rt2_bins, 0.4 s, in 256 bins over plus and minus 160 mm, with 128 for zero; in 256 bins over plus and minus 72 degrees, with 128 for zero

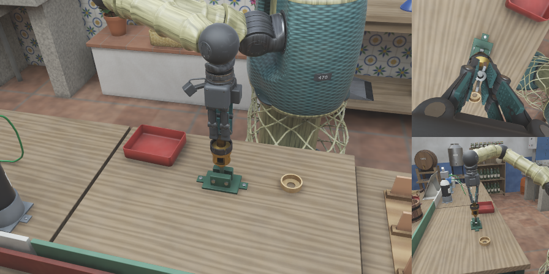R 588 -383 187, -1 0 -100, -95 31 1, 16. Camera 1334 -431 754, -79 1 -62, 5 100 -4

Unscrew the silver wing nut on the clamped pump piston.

0 128 128 128 128 128 149 255
